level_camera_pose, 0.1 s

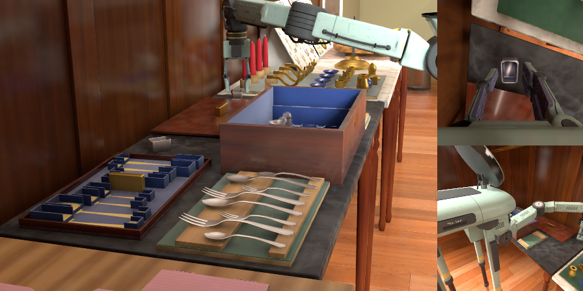R 50 374 1959, 0 100 0, 100 0 -3, 48. Base. Camera 1197, -1 28 96, 100 2 0
R512593740500600500600500497048 B500500500

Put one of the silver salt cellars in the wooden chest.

R512596740500600500600500497048
